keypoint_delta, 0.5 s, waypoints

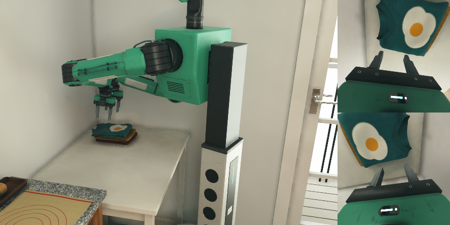R -325 649 1942, -11 99 2, -98 -11 18, 60. L -350 649 1802, -11 99 1, 98 11 -18, 60. Base. Camera 1586, 1 32 95, 100 -3 0

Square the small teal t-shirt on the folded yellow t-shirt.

R528502494496499501504500499 L530502498494499501503500498 B500500500
